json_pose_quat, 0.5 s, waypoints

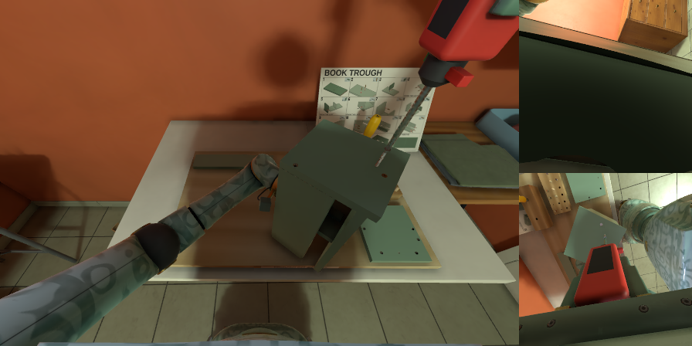R 331 -158 537, 0 1 -100, -100 2 0, 42. L 348 -164 166, -64 -77 1, -1 0 -100, 15. Base. Head 0 50. Camera 148 0 556, 64 0 -77, 0 -100 0
{"right": {"position": [0.331, -0.158, 0.537], "rotation": [0.004, -0.699, 0.715, 0.001], "gripper": 0.042}, "left": {"position": [0.348, -0.164, 0.166], "rotation": [0.243, -0.239, -0.663, 0.666], "gripper": 0.015}, "base": [0.000, 0.000, 0.000], "head": [0.003, 0.872]}

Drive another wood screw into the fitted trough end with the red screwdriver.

{"right": {"position": [0.351, -0.060, 0.530], "rotation": [0.007, -0.699, 0.715, 0.003], "gripper": 0.032}, "left": {"position": [0.349, -0.164, 0.164], "rotation": [0.244, -0.238, -0.661, 0.669], "gripper": 0.000}}
